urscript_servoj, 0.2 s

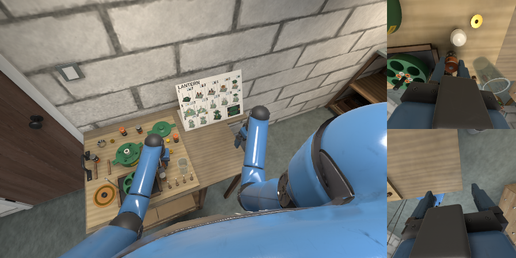R joints 34 6 102 0 -109 -34, 405 -432 162, 0 0 -100, 0 -100 0, 94. L joints -28 16 75 0 -91 12, 482 -2 85, 0 0 -100, -28 -96 0, 32. Torso joints 831. Base. Camera 97 -26 925, 52 -20 -83, -36 -93 0
servoj([0.5883, 0.1116, 1.7841, 0.0004, -1.8953, -0.5871]) # right
rq_move(0) # right
servoj([-0.4953, 0.2845, 1.3107, 0.0028, -1.5916, 0.2120]) # left
rq_move(168) # left
set_torso([0.831])
set_base([0.000, 0.000, 0.0000])

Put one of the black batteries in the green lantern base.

servoj([0.5876, 0.1109, 1.7853, 0.0001, -1.8955, -0.5866]) # right
servoj([-0.4510, 0.2669, 1.4559, 0.0018, -1.7063, 0.1995]) # left
rq_move(180) # left
set_base([0.000, 0.000, 0.0001])
